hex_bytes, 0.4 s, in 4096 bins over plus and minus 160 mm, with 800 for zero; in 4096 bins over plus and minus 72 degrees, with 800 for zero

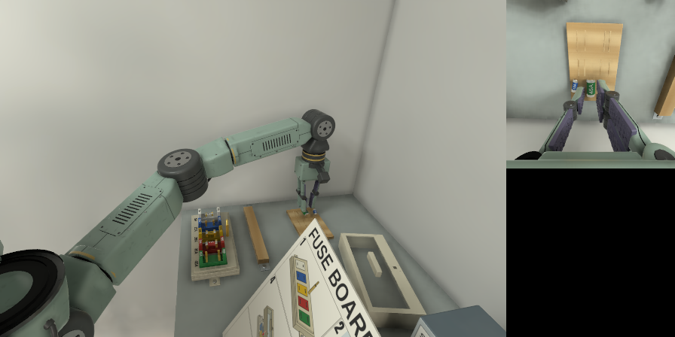R 171 469 680, 0 100 0, -97 0 -23, 20. Base. Camera 524, 1 46 89, 100 -2 0

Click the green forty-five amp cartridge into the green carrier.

80180E8ED8017FF80FD55800800800
